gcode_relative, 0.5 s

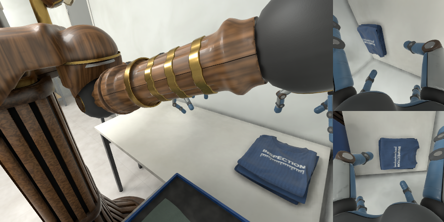R 637 -567 398, 6 25 -97, 80 -59 -10, 119, tips 0 -69 179, 144 0 159, 0 69 179, -146 0 157. L 569 -133 299, 26 -54 -80, -66 51 -56, 119, tips 0 69 179, 146 0 158, 0 -69 179, -146 0 158. Base. Camera -15 -709 694, 50 73 -47, 80 -60 -8

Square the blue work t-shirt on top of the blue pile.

M2
